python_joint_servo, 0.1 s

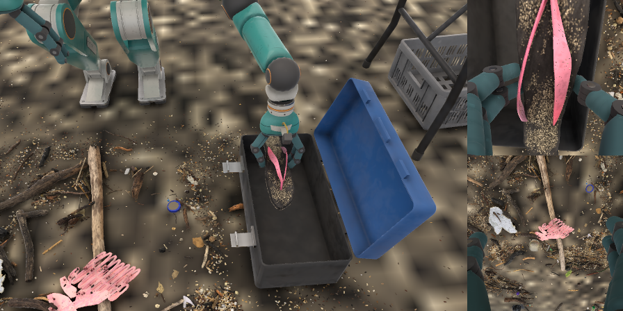R joints 114 44 -49 108 80 -112 -7, 540 -40 505, 0 0 -100, 0 100 0, 126, tips 0 -75 146, 12 74 147, -12 74 147. L joints 50 36 20 81 30 -81 80, 566 459 183, 20 -1 -98, -1 -100 0, 50, tips 0 36 145, 12 -33 146, -12 -30 146. Torso joints 24. Camera 1176 293 908, -66 6 -75, 9 100 0
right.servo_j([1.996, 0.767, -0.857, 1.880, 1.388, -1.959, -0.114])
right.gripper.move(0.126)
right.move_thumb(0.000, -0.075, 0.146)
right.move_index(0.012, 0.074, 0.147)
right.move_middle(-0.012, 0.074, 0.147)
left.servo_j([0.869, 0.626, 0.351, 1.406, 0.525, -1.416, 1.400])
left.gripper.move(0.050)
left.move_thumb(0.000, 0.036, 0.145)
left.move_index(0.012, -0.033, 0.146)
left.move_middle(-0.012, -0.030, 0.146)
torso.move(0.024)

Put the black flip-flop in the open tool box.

left.servo_j([0.873, 0.643, 0.381, 1.369, 0.520, -1.405, 1.418])
left.gripper.move(0.036)
left.move_thumb(0.000, 0.024, 0.143)
left.move_index(0.012, -0.025, 0.144)
left.move_middle(-0.012, -0.021, 0.144)
